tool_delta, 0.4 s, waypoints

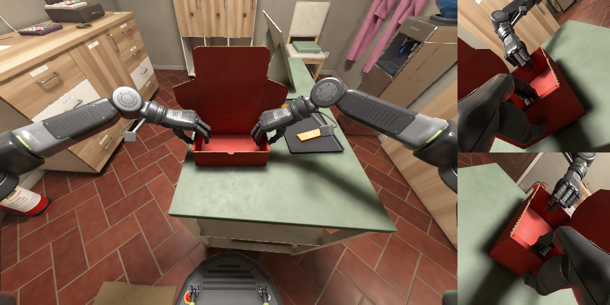R 121 391 357, -11 99 10, -99 -12 0, 20, tips 15 28 124, 23 63 125, 7 63 125, -10 41 57, -23 41 52. L -100 384 356, 35 93 9, -93 35 0, 34, tips 15 -22 124, 24 -72 125, 7 -71 125, -10 -41 68, -21 -39 59. Base. Head 0 41. Camera 442, 0 78 62, 100 0 0

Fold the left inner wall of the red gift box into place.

R501498505500501500501t500500501i500501500m500502500r500500514l502499507 L500500500500500500499t500500500i500501500m500500500r500500498l500500500 B500500500 E499500
